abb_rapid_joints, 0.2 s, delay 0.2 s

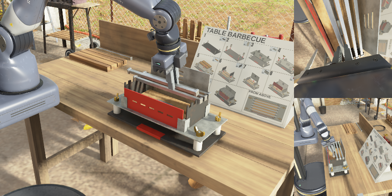R joints 69 44 71 16 60 -167, 301 -491 187, 25 0 -97, 97 1 25, 11. Torso joints 533. Base. Camera -437 -985 582, 69 56 -45, 64 -77 2
MoveAbsJ [69.3,43.7,71.1,15.7,60.5,-166.9], vmax, fine, tool0;
g_MoveTo 10.7;
Set_torso [532.6];
Set_base [0.0,0.0,0.0];

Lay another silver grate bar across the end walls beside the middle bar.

MoveAbsJ [69.3,45.4,70.7,15.9,59.3,-167.2], vmax, fine, tool0;
g_MoveTo 0.0;
Set_base [0.0,-0.1,0.0];
